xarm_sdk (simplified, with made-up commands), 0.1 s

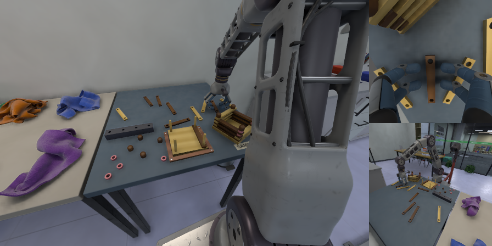R 820 -205 12, 0 0 -100, 28 96 0, 35, tips 19 -25 131, 18 26 131, -18 26 130, -18 -26 130. Base. Head -20 39. Camera 330 161 375, 73 -27 -63, -34 -94 0
arm.set_servo_cartesian([819.7, -205.3, 12.2, 179.9, -0.1, 164.0])
arm.set_gripper_position(237)
arm.move_thumb(18.8, -25.0, 130.8)
arm.move_index(18.4, 26.1, 130.7)
arm.move_middle(-18.4, 26.3, 130.4)
arm.move_ring(-18.4, -26.1, 130.4)
base.move(0.0, 0.0, 0.0)
head.move(-20.1, 38.9)

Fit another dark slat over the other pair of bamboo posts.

arm.set_servo_cartesian([819.7, -205.3, 0.2, 179.9, -0.1, 164.0])
arm.set_gripper_position(194)
arm.move_thumb(18.8, -22.7, 130.8)
arm.move_index(18.4, 21.1, 130.7)
arm.move_middle(-18.4, 21.3, 130.4)
arm.move_ring(-18.4, -21.2, 130.4)
